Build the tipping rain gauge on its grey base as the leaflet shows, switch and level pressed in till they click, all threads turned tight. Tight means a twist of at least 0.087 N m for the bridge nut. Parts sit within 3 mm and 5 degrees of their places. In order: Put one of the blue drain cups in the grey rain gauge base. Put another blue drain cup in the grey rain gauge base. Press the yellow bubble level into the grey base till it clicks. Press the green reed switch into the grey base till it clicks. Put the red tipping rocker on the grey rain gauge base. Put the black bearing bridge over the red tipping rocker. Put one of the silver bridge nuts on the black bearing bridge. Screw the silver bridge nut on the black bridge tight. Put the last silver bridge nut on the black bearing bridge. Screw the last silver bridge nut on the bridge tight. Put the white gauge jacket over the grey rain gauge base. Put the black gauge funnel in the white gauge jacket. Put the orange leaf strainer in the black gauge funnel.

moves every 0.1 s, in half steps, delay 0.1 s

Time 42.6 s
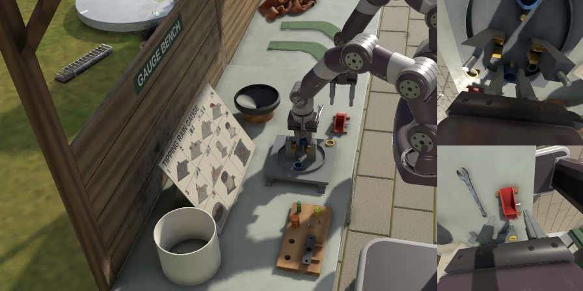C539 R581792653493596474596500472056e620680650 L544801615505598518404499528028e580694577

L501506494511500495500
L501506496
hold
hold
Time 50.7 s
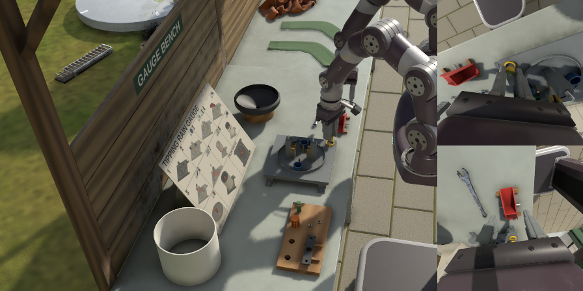C539 R581792653492596474596500472056e620680650 L566797616500600499428499431020e594686581

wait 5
L501498498
hold
hold
L503506497
L503514497502500500500
L503518497
L501516498
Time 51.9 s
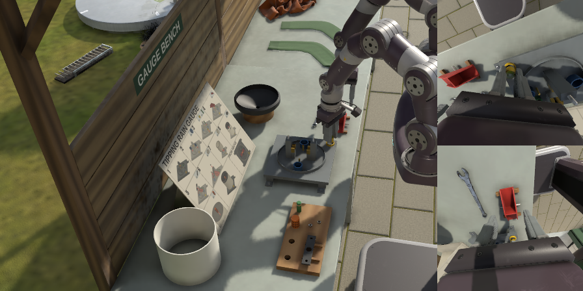C539 R581792653493596474596500472056e620680650 L566799615500600500428500431020e593687581

L501512498
L501508498
L501504498
hold
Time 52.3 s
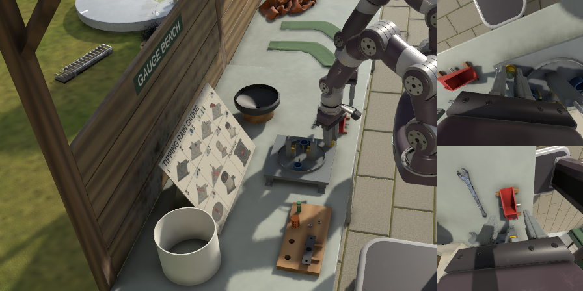C539 R581792653492596474596500472056e620680650 L566801615500600500428500431020e593689582

hold
L501506498
L501508498
L501512498
L503516497
hold
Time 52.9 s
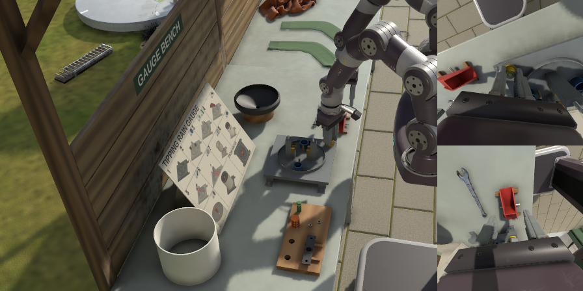C539 R581792653492596474596500472056e620680650 L566801615500600500428500431020e592689582

hold
L501510498
L501506498
L501502498
L501500498
L501498498
